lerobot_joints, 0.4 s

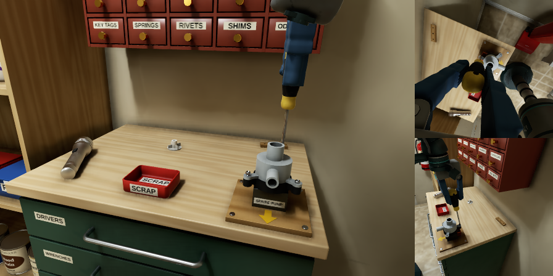R joints 54 34 87 6 53 -130, 417 -503 240, 13 -4 -99, -94 30 -14, 31. Torso joints 327. Camera 15 -307 284, 93 -13 -34, -13 -99 3
{"j1.pos": 54.3, "j2.pos": 33.7, "j3.pos": 86.7, "j4.pos": 6.0, "j5.pos": 52.9, "j6.pos": -130.0, "grip.pos": 34, "t1.pos": 326.9}

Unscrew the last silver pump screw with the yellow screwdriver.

{"j1.pos": 54.2, "j2.pos": 33.8, "j3.pos": 86.5, "j4.pos": 4.9, "j5.pos": 52.5, "j6.pos": -75.0, "grip.pos": 24, "t1.pos": 327.0}
